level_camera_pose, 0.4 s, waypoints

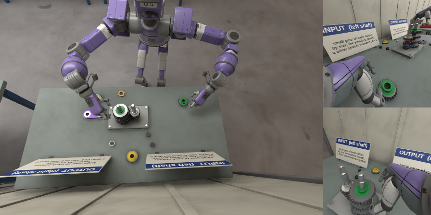R -227 782 272, 48 87 8, 17 0 -99, 28, tips 16 17 107, 16 77 108, 6 44 74, -10 40 66. L 232 882 383, -45 88 16, 34 0 94, 28, tips 16 -17 107, 16 -77 107, 7 -43 74, -10 -40 66. Base. Camera 944, 6 93 35, 100 -6 0
R443695318548587508517500401028t500500500i500500500m500500500r500500500 L558721346455588516534500594028t500500500i500500500m500500500r500500500 B500500500

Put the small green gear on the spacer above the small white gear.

L549733349455587518535499594028t500499500
